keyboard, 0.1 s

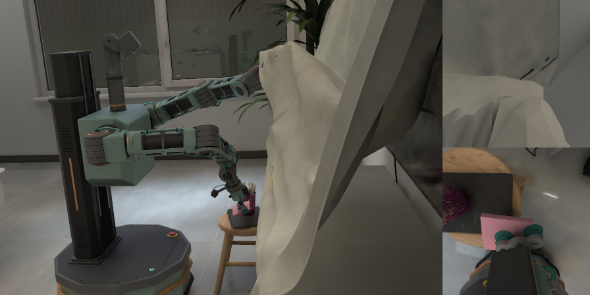R 49 721 1789, 29 94 16, 36 4 -93, 0. L 234 65 1429, 64 -47 -62, -77 -47 -44, 40. Camera 1114, -1 24 97, 100 6 0

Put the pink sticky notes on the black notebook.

R> d1 f12 w10 k2 q2 j3
